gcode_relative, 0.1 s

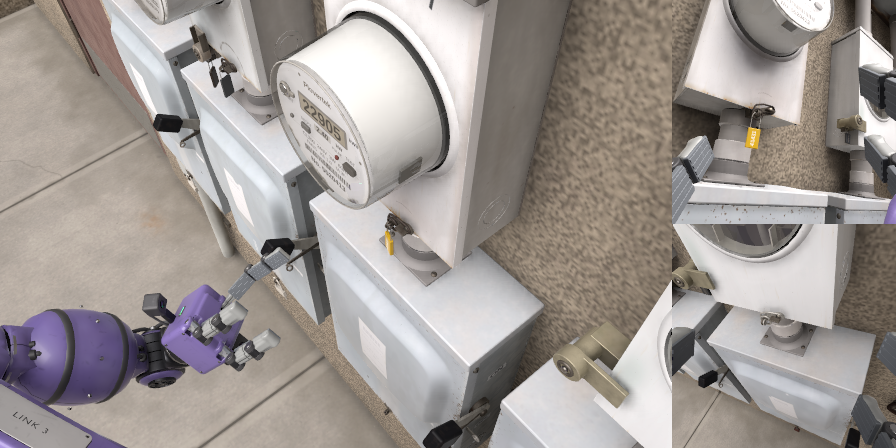R 330 -176 208, 75 44 -50, 30 -89 -33, 128. L 278 374 49, 65 -41 64, -70 -66 29, 116. Camera 143 -40 726, 31 52 -80, 80 -60 -8

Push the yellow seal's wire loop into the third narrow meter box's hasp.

T2 G91 G1 X0.1 Y0.0 Z0.0 A0.0 B0.0 C0.0 S126.1
